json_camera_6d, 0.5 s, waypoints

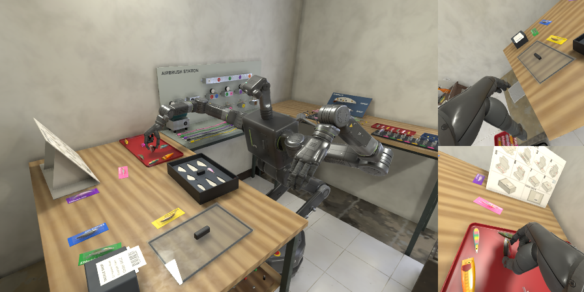R -388 5 1375, 7 97 22, -94 13 -30, 17, tips 15 26 124, 16 71 125, 7 44 68, -10 41 61, -22 41 55. L 269 105 767, 0 91 41, 77 -26 58, 96, tips 15 12 123, 21 -106 124, 4 -106 125, -13 -107 122, -28 -104 102. Base. Camera 625, 0 -91 -41
{"right": {"position": [-0.388, 0.005, 1.375], "rotation": [0.321, 0.186, -0.929, -0.945, 0.133, -0.300], "gripper": 0.017, "thumb": [0.015, 0.026, 0.124], "index": [0.016, 0.071, 0.125], "middle": [0.007, 0.044, 0.068], "ring": [-0.010, 0.041, 0.061], "little": [-0.022, 0.041, 0.055]}, "left": {"position": [0.269, 0.105, 0.767], "rotation": [-0.638, -0.316, 0.702, 0.770, -0.259, 0.583], "gripper": 0.096, "thumb": [0.015, 0.012, 0.123], "index": [0.021, -0.106, 0.124], "middle": [0.004, -0.106, 0.125], "ring": [-0.013, -0.107, 0.122], "little": [-0.028, -0.104, 0.102]}, "base": [0.000, 0.000, 0.000]}

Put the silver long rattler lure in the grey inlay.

{"right": {"position": [-0.382, 0.012, 1.361], "rotation": [0.218, -0.427, -0.877, -0.944, 0.134, -0.300], "gripper": 0.002, "thumb": [0.015, 0.031, 0.123], "index": [0.015, 0.065, 0.124], "middle": [0.007, 0.044, 0.067], "ring": [-0.010, 0.041, 0.060], "little": [-0.022, 0.041, 0.054]}, "left": {"position": [0.269, 0.105, 0.767], "rotation": [-0.638, -0.316, 0.703, 0.770, -0.259, 0.583], "gripper": 0.096, "thumb": [0.015, 0.012, 0.123], "index": [0.021, -0.106, 0.124], "middle": [0.004, -0.106, 0.125], "ring": [-0.013, -0.107, 0.122], "little": [-0.028, -0.104, 0.102]}, "base": [0.000, 0.000, 0.000]}
